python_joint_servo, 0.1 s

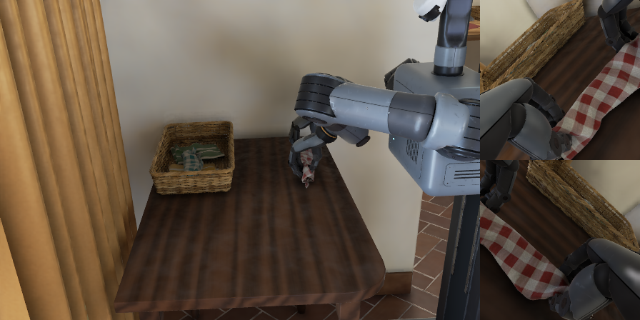R joints -41 29 49 129 -111 76 156, 303 -430 33, 0 0 -100, 100 6 0, 9, tips 17 34 122, 24 57 123, 6 61 124, -14 63 120. L joints 106 5 -98 112 50 -72 122, 326 -260 32, 0 -7 -100, -93 37 -2, 8, tips 17 -33 122, 24 -57 124, 6 -59 124, -13 -55 121. Torso joints 512. Base. Camera 538 1063 648, -1 -92 -40, -100 3 -4
right.servo_j([-0.715, 0.504, 0.853, 2.260, -1.933, 1.332, 2.715])
right.gripper.move(0.009)
right.move_thumb(0.017, 0.034, 0.122)
right.move_index(0.024, 0.057, 0.123)
right.move_middle(0.006, 0.061, 0.124)
right.move_ring(-0.014, 0.063, 0.120)
left.servo_j([1.848, 0.083, -1.715, 1.950, 0.868, -1.251, 2.136])
left.gripper.move(0.008)
left.move_thumb(0.017, -0.033, 0.122)
left.move_index(0.024, -0.057, 0.124)
left.move_middle(0.006, -0.059, 0.124)
left.move_ring(-0.013, -0.055, 0.121)
torso.move(0.512)
base.move(0.000, 0.000, 0.000)

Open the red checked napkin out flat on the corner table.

right.servo_j([-0.705, 0.524, 0.876, 2.267, -1.918, 1.356, 2.737])
right.gripper.move(0.005)
right.move_thumb(0.017, 0.036, 0.121)
right.move_index(0.025, 0.057, 0.123)
right.move_ring(-0.014, 0.063, 0.121)
left.servo_j([1.856, 0.097, -1.694, 1.959, 0.885, -1.260, 2.121])
left.gripper.move(0.003)
left.move_thumb(0.017, -0.036, 0.122)
left.move_index(0.024, -0.054, 0.124)
left.move_middle(0.006, -0.058, 0.124)
left.move_ring(-0.013, -0.053, 0.121)
